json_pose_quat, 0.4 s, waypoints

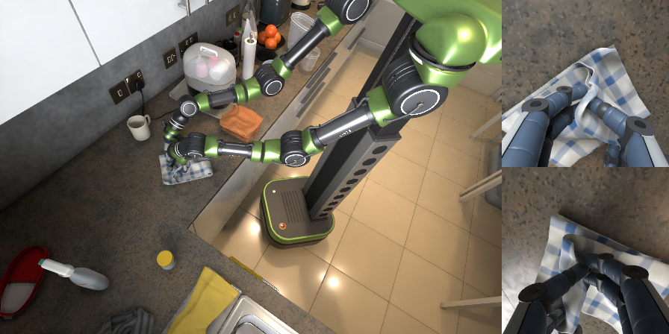R 750 -44 973, 14 7 -99, -79 -59 -15, 0, tips 0 -5 144, 12 5 146, -12 2 146. L 734 50 973, 14 -3 -99, 85 -51 14, 0, tips 0 8 145, 12 -6 147, -12 -4 147. Base. Camera 605 648 1903, -16 -52 -84, -98 17 9
{"right": {"position": [0.750, -0.044, 0.973], "rotation": [0.062, -0.890, 0.449, -0.045], "gripper": 0.000, "thumb": [0.000, -0.005, 0.144], "index": [0.012, 0.005, 0.146], "middle": [-0.012, 0.002, 0.146]}, "left": {"position": [0.734, 0.050, 0.973], "rotation": [0.051, 0.867, 0.492, 0.055], "gripper": 0.000, "thumb": [0.000, 0.008, 0.145], "index": [0.012, -0.006, 0.147], "middle": [-0.012, -0.004, 0.147]}, "base": [0.000, 0.000, 0.000]}

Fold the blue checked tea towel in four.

{"right": {"position": [0.740, -0.046, 0.967], "rotation": [0.052, -0.891, 0.450, -0.030], "thumb": [0.000, 0.021, 0.128], "index": [0.012, -0.017, 0.134], "middle": [-0.012, -0.019, 0.133]}, "left": {"position": [0.724, 0.049, 0.969], "rotation": [0.042, 0.868, 0.493, 0.040], "thumb": [0.000, -0.021, 0.127], "index": [0.012, 0.018, 0.133], "middle": [-0.012, 0.021, 0.133]}}
